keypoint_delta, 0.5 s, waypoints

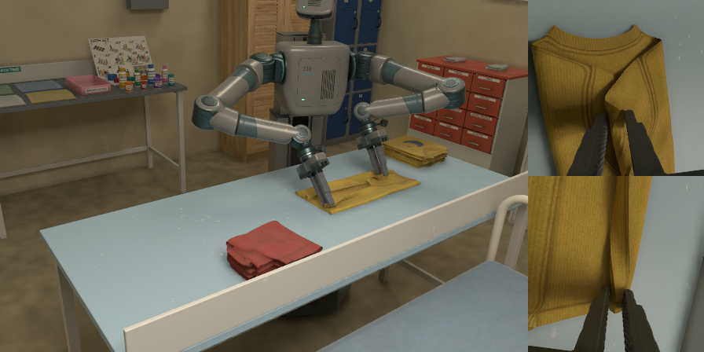R 244 755 1560, 39 74 -54, 44 -67 -60, 17. L 490 749 1825, 31 85 -43, 50 -53 -69, 24. Base. Camera 779, 1 39 92, 100 -3 0

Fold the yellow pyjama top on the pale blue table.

R518478474464531548488525516 L517486477499507500473517536 B500499500
